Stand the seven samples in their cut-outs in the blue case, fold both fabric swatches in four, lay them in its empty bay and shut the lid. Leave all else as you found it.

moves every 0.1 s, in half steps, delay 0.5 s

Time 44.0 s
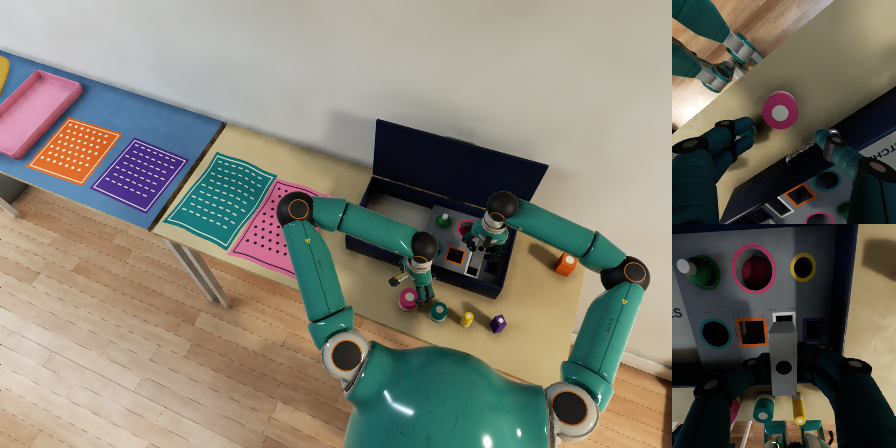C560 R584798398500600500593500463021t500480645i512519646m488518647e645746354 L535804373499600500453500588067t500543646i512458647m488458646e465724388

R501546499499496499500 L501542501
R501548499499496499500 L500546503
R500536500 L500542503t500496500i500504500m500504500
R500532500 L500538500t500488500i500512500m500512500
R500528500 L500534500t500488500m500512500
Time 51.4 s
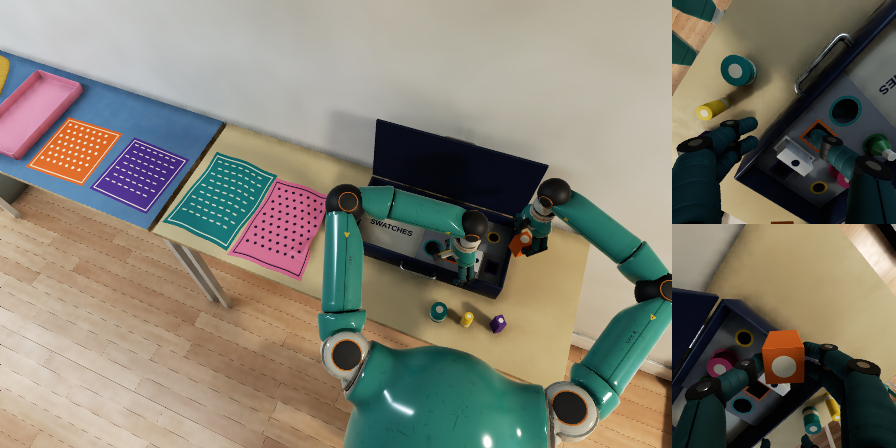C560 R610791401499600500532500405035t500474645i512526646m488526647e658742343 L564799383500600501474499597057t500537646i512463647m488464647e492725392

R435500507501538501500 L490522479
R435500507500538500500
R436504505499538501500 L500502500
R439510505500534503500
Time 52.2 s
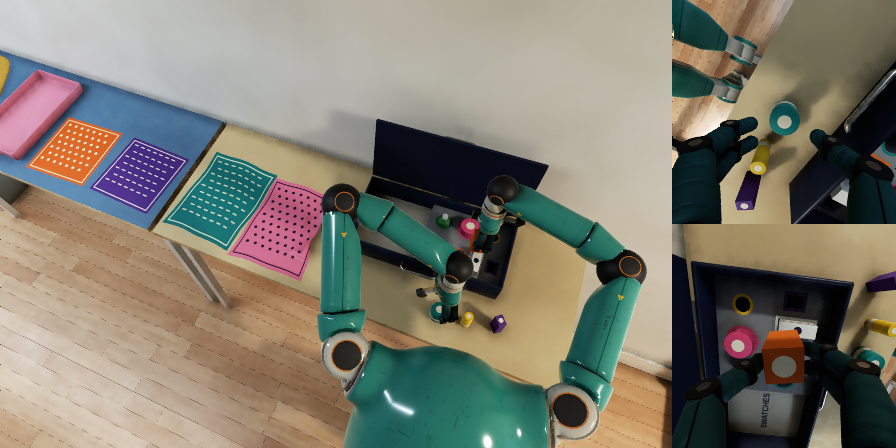C560 R582791404500600500475500403035t500474645i512526646m488526647e640740356 L554807363499600500486500599057t500537646i512463647m488464647e490724392

hold
hold
R501522501 L501518501
R501544501500502500500 L503538503
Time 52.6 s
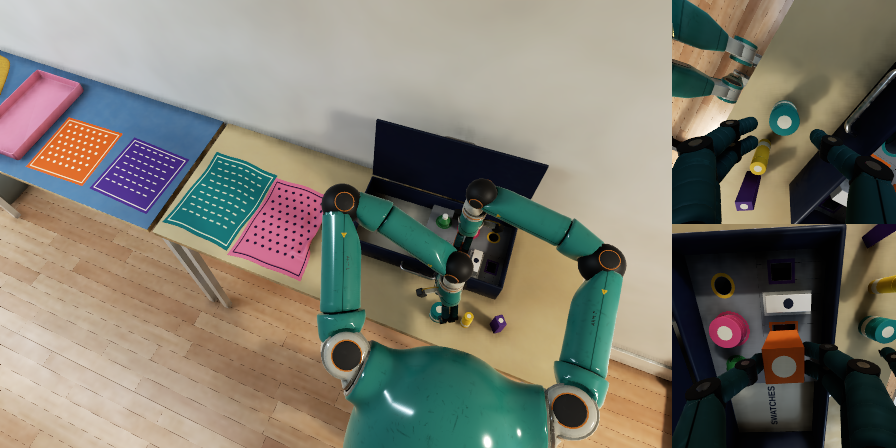C560 R571796405499600500463500407035t500474645i512526646m488526647e632741360 L554807363499600499486500599057t500537646i512463647m488464647e490724392

R500548500 L503544503
R500536500 L501538501t500496500i500504500m500504500
R500530500 L500536500t500488500i500512500m500512500
R500528500 L499532499t500488500i500512500
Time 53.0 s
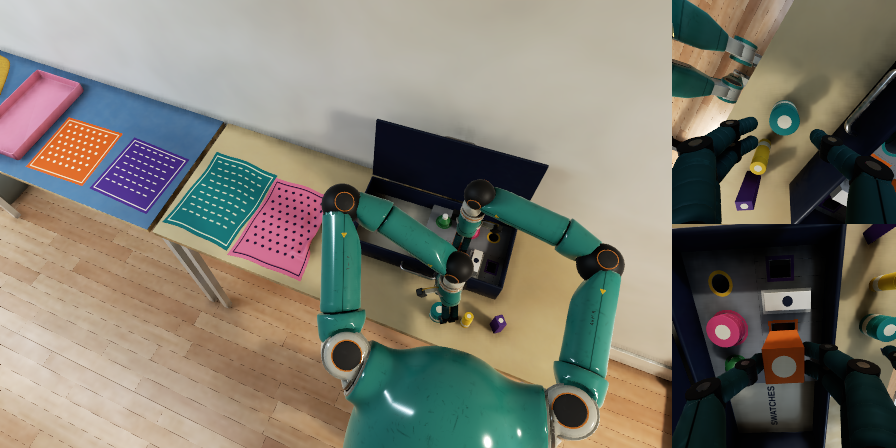C560 R571796405499600500463500407035t500474645i512526646m488526647e631742360 L554807363499600500486500599057t500537646i512463647m488464647e490724392

R500526500 L500518500t500498500i500502500m500502500
R500526500e499504501 L500506500t500495499i500504499m500503499
R500526500e499504501 Lt500491497i500506498m500506498
R500522500e503512500 Lt500488497i500509498m500509498
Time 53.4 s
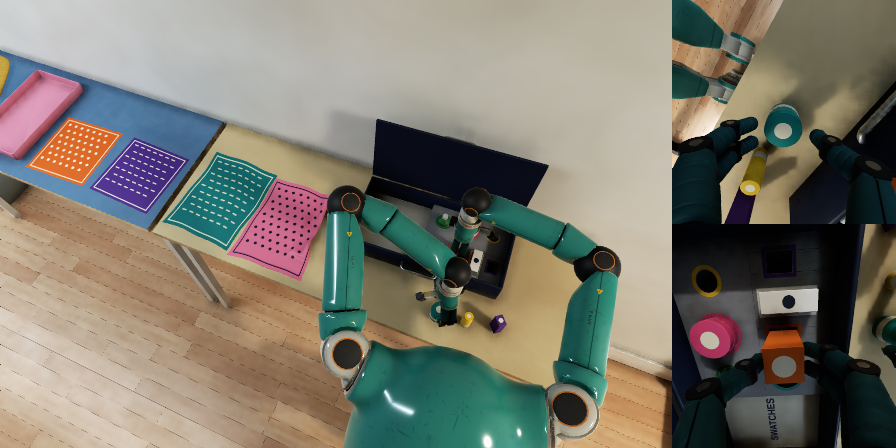C560 R571807405499600500462500408035t500474645i512526646m488526647e632747361 L555817363499600499486500599050t500534646i512466647m488467647e493730394

R500514500e503512500 Lt500490497
Re500502500 Lt500490498i500510498m500508499
R500500500
hold
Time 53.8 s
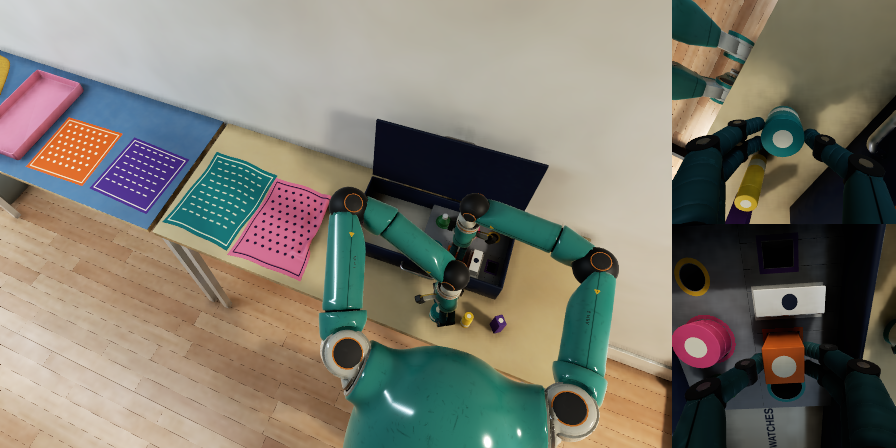C560 R571812405500600500462500408035t500474645i512526646m488526647e632749361 L555820363499600499486500599040t500529645i512471647m488472646e494732395

hold
Rt500507498i500494499m500494498 L500472500
Rt500502500i500498500m500498500 L500442500
Rt500499500i500501500m500501500 L500420500e473450482
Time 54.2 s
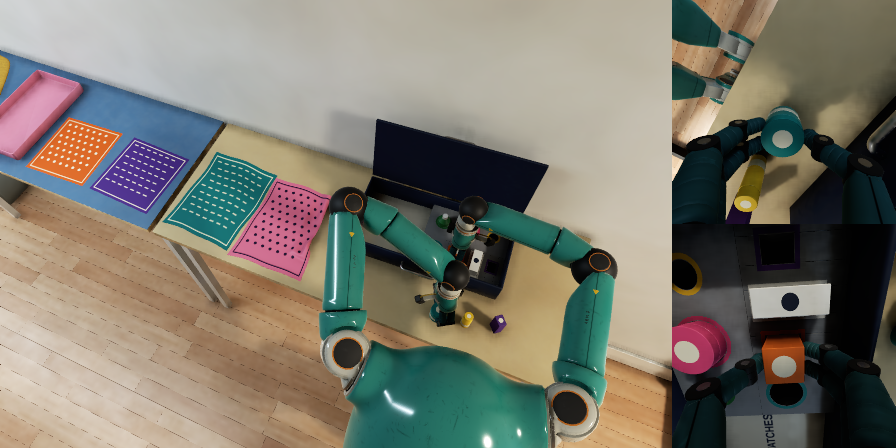C560 R571814405499600500462500408035t500474645i512526646m488526647e632751362 L555820363499600500486500599037t500528645i512473647m488473646e494732395

R500496500t500498500i500502500m500502500 L496410507
R500472500t500497500i500504500m500503500 L489416528
R501444499t500501500i500499500m500498500 L481432551
R508428483500504500500t500506499i500496499m500495499 L470460571
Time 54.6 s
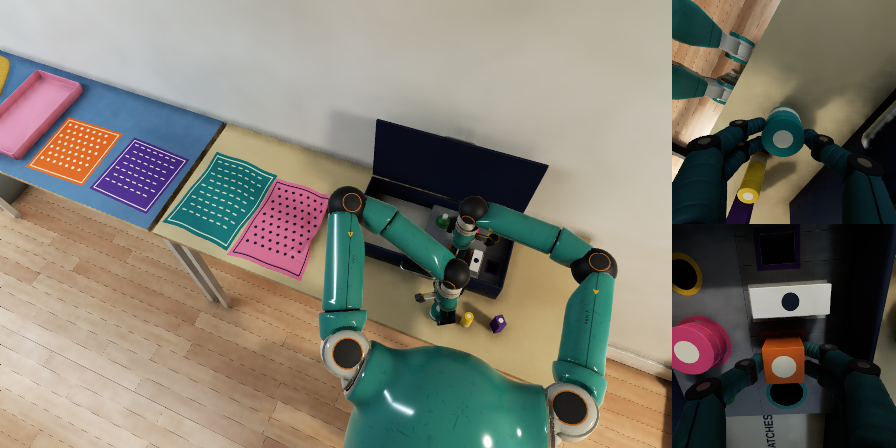C560 R571814405499600500462500408035t500473645i512526646m488526646e632751362 L555815363499600500486500599037t500528645i512473647m488473647e493731394

R516430460500510500500t500510498i500492499m500491498 L465486586
R529454436500518500500t500501500i500499500m500499500 L472498592
R538484417499522501500i500501501m500502501 L485500594
R539498407497524500500m500504501 L507500593e503510506
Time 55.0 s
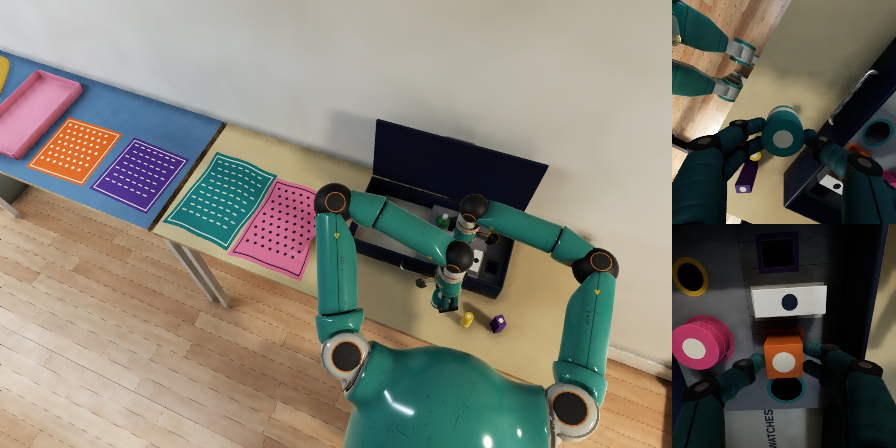C560 R571810405499600500462500408041t500471645i512529646m488528647e632749361 L553797367499600500486500599037t500528645i512473647m488473647e486721390

R531500405499526499500 L527502590
R511500405499528499500e536478468 L538504584
R490502407499532501500 L540512574
R471502409499534501500 L528522557
